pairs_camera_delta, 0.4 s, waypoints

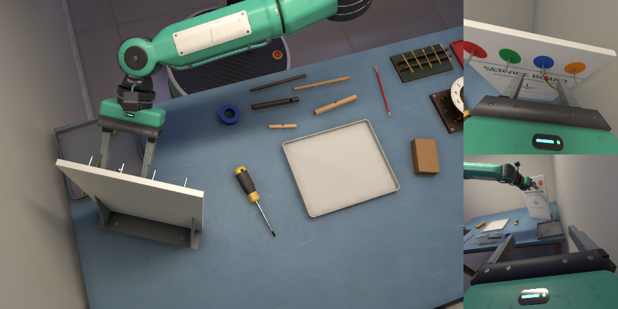R -469 -469 915, 38 92 -11, -92 36 -16, 110. L -203 24 765, -21 94 26, -98 -22 0, 68. Camera 1039, 7 -34 -94

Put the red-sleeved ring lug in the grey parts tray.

R: position x=+0 y=+0 z=+0 | L: position x=-2 y=+6 z=-2 rotation rx=-0.1 ry=+0.0 rz=+0.1
